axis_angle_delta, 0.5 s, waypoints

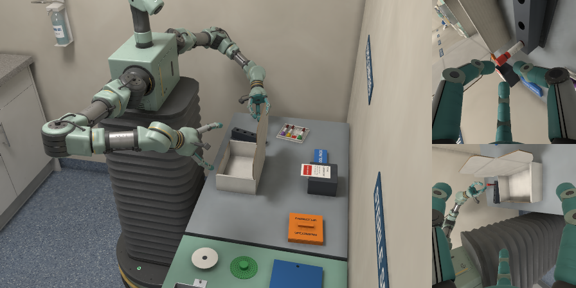R 338 -309 340, 35 74 -57, -54 -34 -77, 142, tips 0 -82 147, 71 41 147, -71 41 147. L 429 251 117, 23 -84 -49, -12 47 -87, 29, tips 0 23 146, 20 -11 146, -19 -11 146. Base. Camera 710 -1453 1191, -23 78 -58, 97 25 -4

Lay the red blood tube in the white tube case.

right position: 0.0 0.0 0.0; thumb: 0.0 0.0 0.0; index: 0.0 0.0 0.0
left position: 1.1 -4.3 -4.4; rotation: -0.52 0.85 0.09 0.3; gripper: 3.0; thumb: 0.0 -0.1 0.0; index: 0.0 -0.1 0.0; middle: 0.0 0.0 0.0
base: 0.0 0.0 0.0
